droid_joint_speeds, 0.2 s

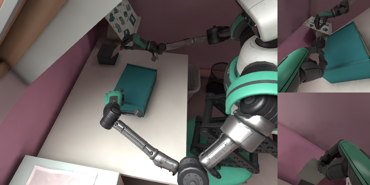R joints 41 43 -47 94 108 29 -58, 689 -173 874, 88 20 -43, 43 5 90, 0, tips 16 40 123, 22 50 125, 4 52 124, -12 47 121, -27 49 109. L joints 40 42 -20 92 92 -69 -54, 564 181 831, 14 -31 -94, -35 87 -34, 0, tips 32 -78 95, 29 -110 121, 5 -40 64, -10 -37 59, -22 -37 54. Torso joints 181. Base. Camera 299 611 1539, 22 -58 -78, -94 -34 -2

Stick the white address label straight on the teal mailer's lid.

[-0.19, -0.07, -0.09, 0.59, 0.71, 0.46, -0.97, 1.00, 0.000, 0.000, 0.000, 0.000, 0.000, 0.000, 0.000, 0.000, 0.000, 0.000, 0.000, 0.000, 0.000, 0.000, 0.000, 0.00, 0.00, 0.00, 0.00, 0.00, 0.00, 0.00, 1.00, 0.000, 0.000, 0.000, 0.000, 0.000, 0.000, 0.000, 0.000, 0.000, 0.000, 0.000, 0.000, 0.000, 0.000, 0.000, 0.000, 0.000, 0.000, 0.00]
